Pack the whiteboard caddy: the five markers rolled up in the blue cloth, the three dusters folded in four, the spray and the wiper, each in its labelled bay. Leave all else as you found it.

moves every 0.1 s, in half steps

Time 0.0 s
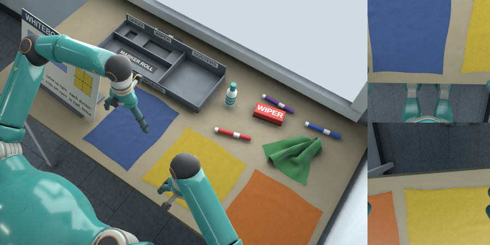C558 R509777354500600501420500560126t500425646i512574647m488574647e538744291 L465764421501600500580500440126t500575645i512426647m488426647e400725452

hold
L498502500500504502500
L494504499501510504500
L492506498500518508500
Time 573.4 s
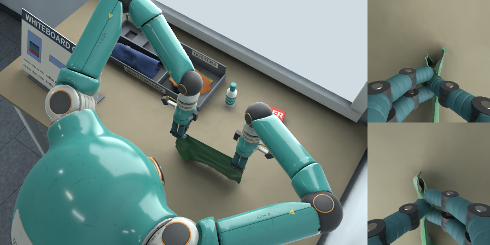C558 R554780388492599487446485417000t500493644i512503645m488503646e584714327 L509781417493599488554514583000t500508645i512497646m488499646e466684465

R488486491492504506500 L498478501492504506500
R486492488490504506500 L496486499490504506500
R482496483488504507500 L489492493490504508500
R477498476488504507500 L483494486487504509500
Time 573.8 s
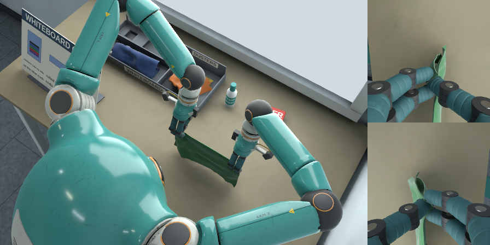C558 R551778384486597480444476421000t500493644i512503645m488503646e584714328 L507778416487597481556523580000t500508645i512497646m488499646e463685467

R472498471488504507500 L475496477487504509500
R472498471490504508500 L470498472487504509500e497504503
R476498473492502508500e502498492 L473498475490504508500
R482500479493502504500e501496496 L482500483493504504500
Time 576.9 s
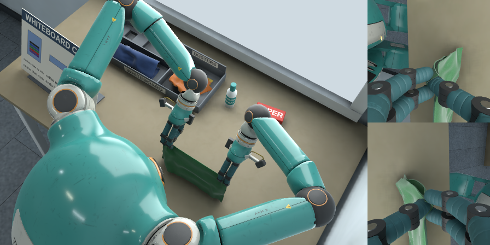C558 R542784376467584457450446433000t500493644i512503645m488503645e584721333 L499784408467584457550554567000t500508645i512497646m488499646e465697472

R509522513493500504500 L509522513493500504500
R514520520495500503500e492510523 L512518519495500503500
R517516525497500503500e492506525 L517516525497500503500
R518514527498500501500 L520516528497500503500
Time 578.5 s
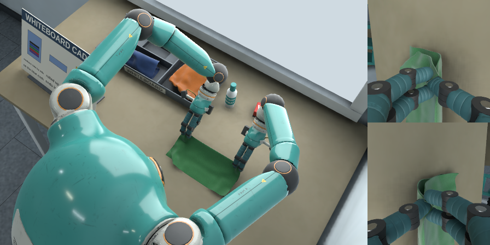C558 R558802397461577449454436439000t500493644i512503645m488503645e571736357 L514802430462577449546564562000t500508645i512497646m488500646e474717471

R512524517 L514524518
R512524517 L512526517
R511524515 L511526515
R507520512 L510520511
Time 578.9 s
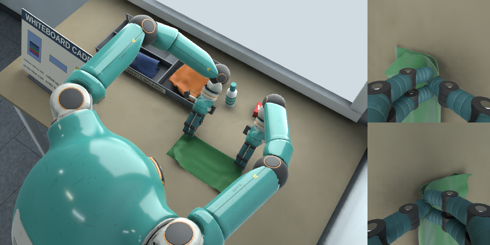C558 R560808401461576449454436439000t500493644i512503645m488503645e566740362 L517808433462577449546564562000t500508645i512497646m488500646e477722470

R506514508 L506514508
R503506505
L500502500
R500500500
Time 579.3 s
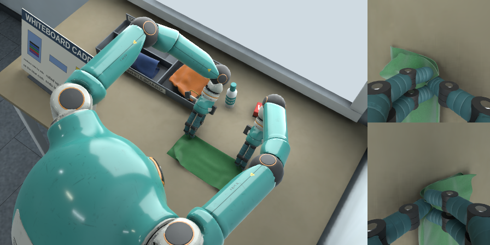C558 R561809402461577449454436439000t500493644i512503645m488503645e563742364 L517809434462577449546564562000t500508645i512497646m488500646e478724470

L500500500498500500500
hold
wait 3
L502498500t500479487i500516491m500515491
L501496502t500490494i500505496m500503496
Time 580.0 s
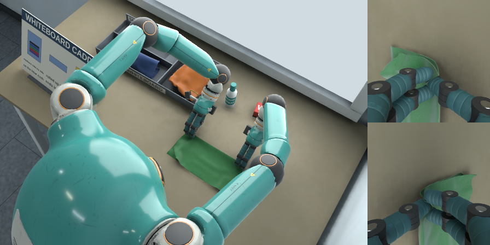C558 R561809402461577449454436438000t500493644i512503645m488503645e563742364 L517809434462577448546564561000t500508645i512497646m488500646e478724470

Lt500504499i500492500m500489500
Lt500510501i500488501m500485501
Lt500511502i500487502m500485502
Li500492501m500491501
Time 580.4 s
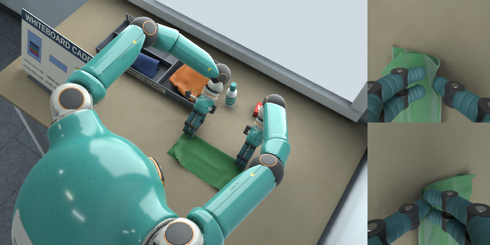C558 R561809402461577449454436438000t500493644i512503645m488503645e563742364 L517808434462577448546564561011t500515645i512486646m488487646e477724470

Lt500502500i500497500m500497500
hold
Li500501500m500501500
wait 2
L503500505
L506500508
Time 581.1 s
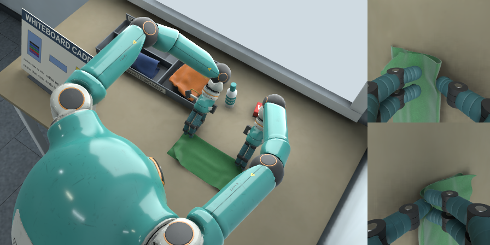C558 R561809402461577449454436438000t500493644i512503645m488503645e563742364 L518808435462577448546564561016t500517645i512484646m488484646e478724470

L508498510
L506496510502500499500
L503490505508500494500
L500482498515502487500
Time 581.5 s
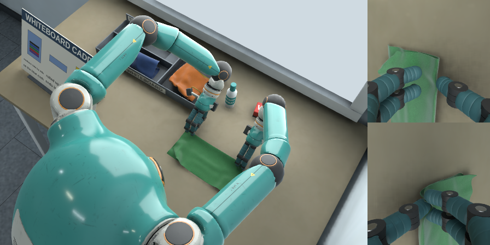C558 R561809402461577449454436439000t500493644i512503645m488503645e563742364 L519807436464580452548560564016t500517645i512484646m488484646e477722470

R500500500 L501472494518504484500
L500464492518504484500
L500466492516502485500
L499474494511500490500
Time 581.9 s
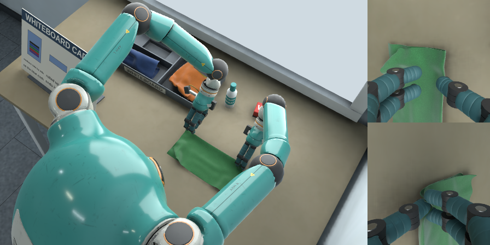C558 R561809402461577449454436439000t500493644i512503645m488503645e563742364 L519800435473589464556545570016t500517645i512484646m488484646e473711471

L499488498505500495500
L500496500
hold
hold
hold
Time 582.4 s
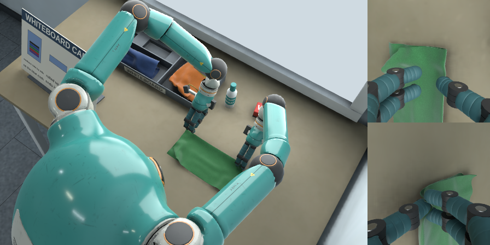C558 R561809402461577449454436439000t500493644i512503645m488503645e563742364 L519799435474590465557543570016t500517645i512484646m488484646e472709471

L499498494501504496500t500505500i500495500m500495500
L497494487504510491500t500513500i500486500m500487500
L495492480510514484500t500516500i500484500m500484500
L494492476514516479500e493464494
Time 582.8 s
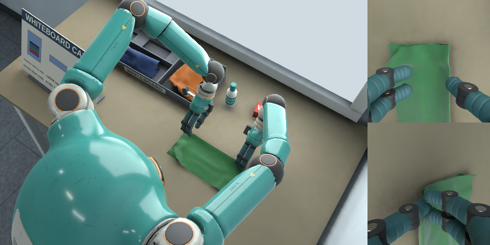C558 R561809402461577449454436439000t500493644i512503645m488503645e563742364 L519798432480594472566534567042t500530645i512471647m488472646e471706471

L493492471514518477500t500506500m500493500e496460491
L491494469514520479500i500497500
L492496467514520479500
L494496468514518479500
